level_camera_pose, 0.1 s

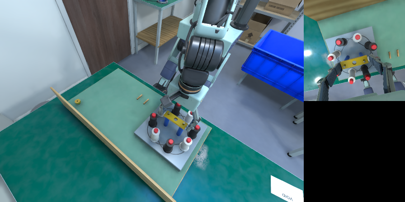R 118 453 258, 0 100 0, -78 0 62, 104. Base. Camera 589, 5 80 60, 100 -6 0
R529613315500600500422500562104 B500500500

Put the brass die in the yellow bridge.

R529612315500600500422500562104
